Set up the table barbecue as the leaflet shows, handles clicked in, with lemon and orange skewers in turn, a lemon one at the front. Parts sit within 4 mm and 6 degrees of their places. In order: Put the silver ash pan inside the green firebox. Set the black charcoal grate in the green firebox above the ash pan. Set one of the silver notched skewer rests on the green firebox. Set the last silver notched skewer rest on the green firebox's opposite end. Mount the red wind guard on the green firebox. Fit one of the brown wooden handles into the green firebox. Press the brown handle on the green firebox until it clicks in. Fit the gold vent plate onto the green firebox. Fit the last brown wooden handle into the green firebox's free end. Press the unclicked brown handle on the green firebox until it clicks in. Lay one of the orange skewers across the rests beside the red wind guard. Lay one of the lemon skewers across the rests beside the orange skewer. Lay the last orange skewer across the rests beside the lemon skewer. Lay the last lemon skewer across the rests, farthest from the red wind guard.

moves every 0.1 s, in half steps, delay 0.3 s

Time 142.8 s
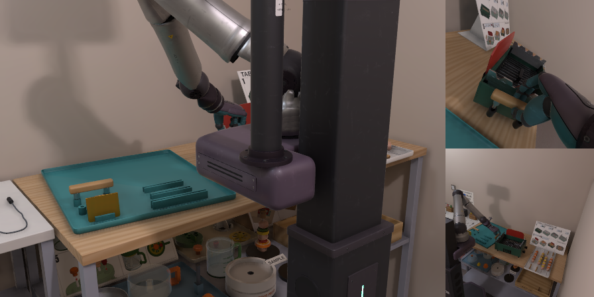C516 R502590593507596525576479561017t515532624i523563625m507563625r490542556l478542551e461480505

R505504499502498501500
R507508497503498502500
R505510496
R504512498503500502500
R501512498
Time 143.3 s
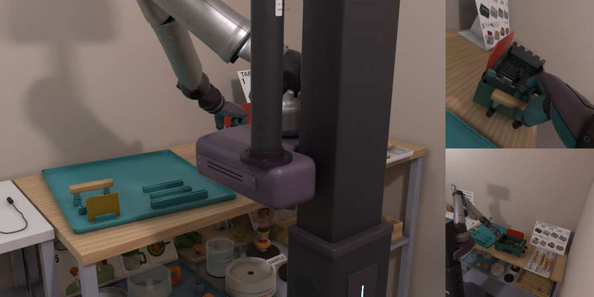C516 R503591593506596526576478561017t515532624i523563625m507563625r490542556l478542551e460482505

R503514499
R501510498
R503506499
hold
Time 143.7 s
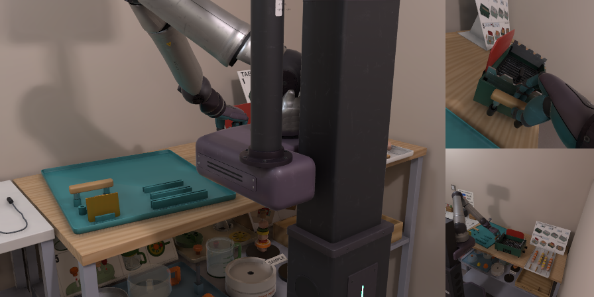C516 R503593592506596528576478561017t515532624i523563625m507563625r490542556l478542551e457485504

hold
Rt500505498i500498499m500498499
Rt500501500i500499500m500499500
Rt500498500i500502500m500502500
Rt500497500i500504500m500505500
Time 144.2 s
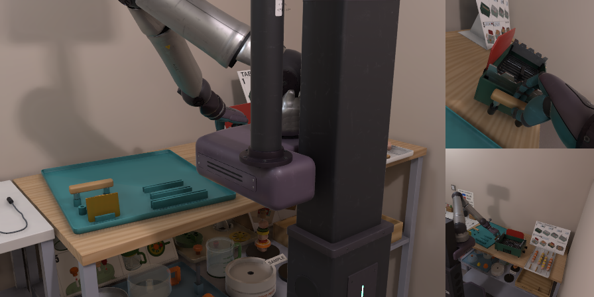C516 R503594592506596528576478561017t515532624i523563625m507563624r490542556l478542551e456486504

Rt500497500i500505500
Ri500503500
Rm500504501
Ri500502500
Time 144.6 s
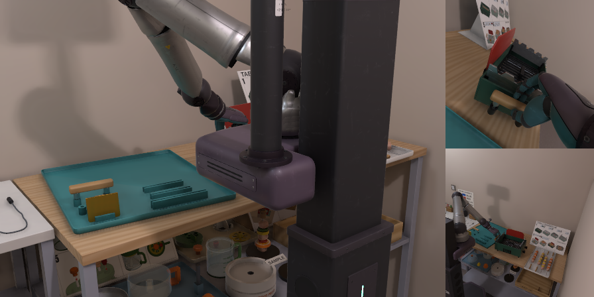C516 R503594592506596528576478561020t515529624i524565625m506564624r490542556l478542551e456486504

Rm500504501
hold
Ri500502501m500504502
Ri500500501
Ri500499500m501505502
hold
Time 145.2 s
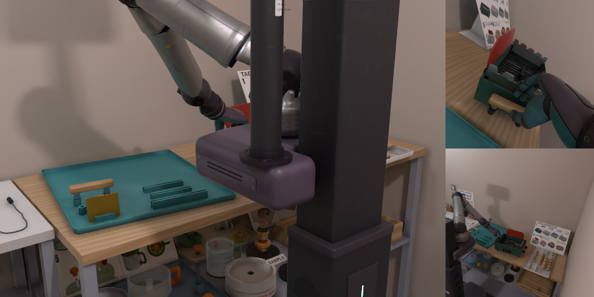C516 R503594592506596528576478561026t515527624i523569625m506567624r490542556l478542551e456486504

R502500501500500500500
R500492500
R490492497499500495500m500506502
R477498491496502491500
R471508487494502487500t500499500m499500500r500500501l500500501
R477516488m499496499r500500503l501498503
